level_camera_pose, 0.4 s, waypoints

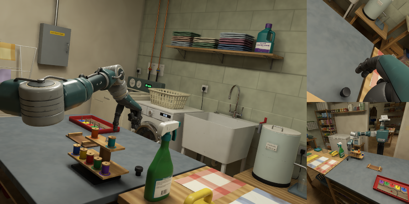R -71 260 988, 1 100 -1, 70 0 71, 81, tips 15 -2 124, 24 95 126, 6 95 125, -10 40 66, -21 39 59. Base. Camera 454, 2 15 99, 99 -15 0
R482565497501600499570500571081t500500500i500500500m500500500r500500500l500500500 B500500500

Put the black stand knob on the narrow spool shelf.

R498579499504600498571499570082l500500499
